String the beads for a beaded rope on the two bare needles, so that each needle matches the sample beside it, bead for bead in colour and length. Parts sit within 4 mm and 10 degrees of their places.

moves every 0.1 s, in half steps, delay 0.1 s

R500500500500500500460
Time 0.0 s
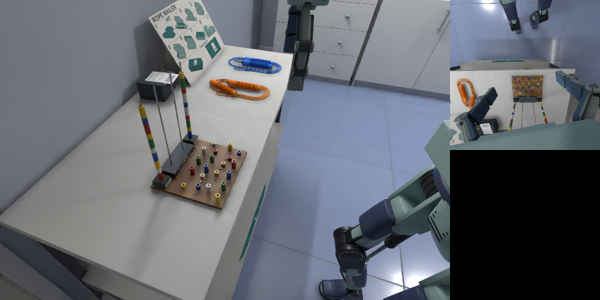C544 R534563364500600501488501401138e606461327

R494506501500500500460
R485516502501502502460
R470532503501504506460
R453550506501504511460
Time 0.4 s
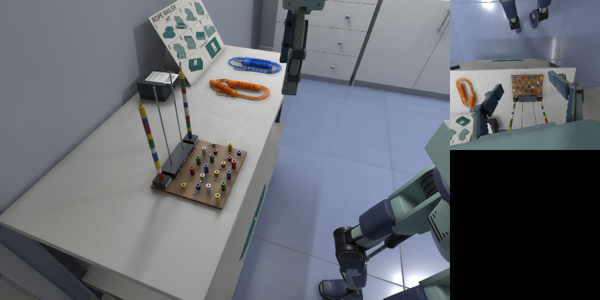C544 R531566365498600501487501401105e604461327

R440564508503506514460
R433572508505508518460
R430578507505510522460
R430578509506510524469
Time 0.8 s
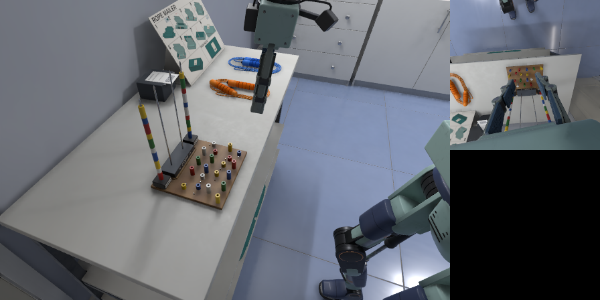C544 R518580366488599504482502402047e593464327

R430578509507512526500
R431580509506512527500
R431582509506512527500
R432582510506512527500
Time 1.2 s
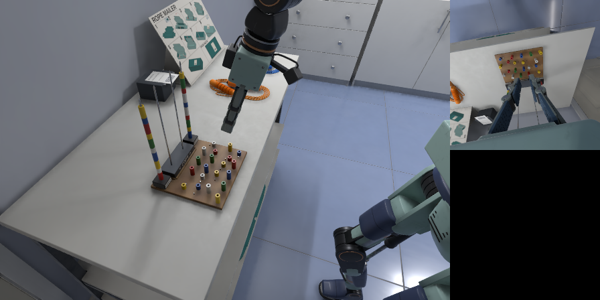C544 R500601368469594511472502404023e577473330

R436576508506510524500
R440572508505508520500
R448562506504506516500
R459550505502504512500
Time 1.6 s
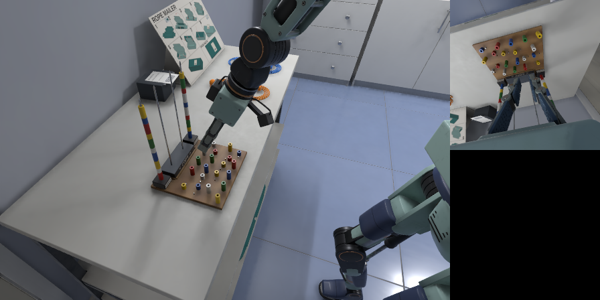C544 R489615370458589516466501406023e567481337

R469538501502502508500
R479524503500502504500
R488512500
hold
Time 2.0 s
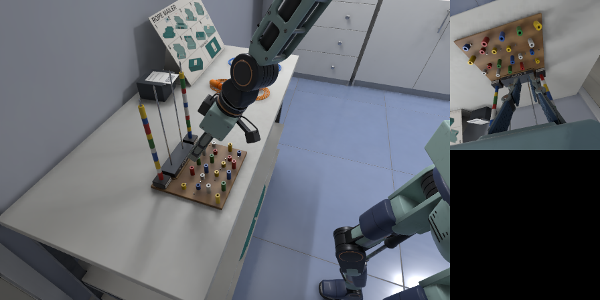C544 R482623370454587518464500407023e561488343

R500500500501500502500
hold
hold
R500502500
R497510502
